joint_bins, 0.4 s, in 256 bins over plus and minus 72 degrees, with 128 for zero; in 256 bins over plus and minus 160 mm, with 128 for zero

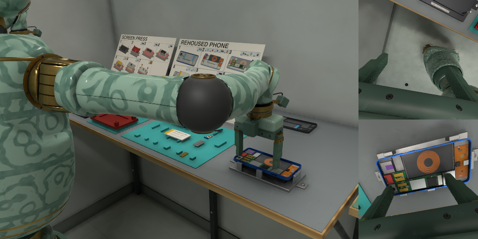R joints 83 91 -80 100 120 -99 49, 400 -535 49, 1 1 -100, -17 -99 -1, 97. L joints 103 83 -65 127 164 -144 104, 354 374 212, 0 0 -100, 0 -100 0, 110. Torso joints 261. Base. Camera -289 -800 463, 74 55 -38, 57 -82 -7

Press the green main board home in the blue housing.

128 128 128 129 128 127 130 132 128 128 128 128 128 128 128 255 128 128 128 128
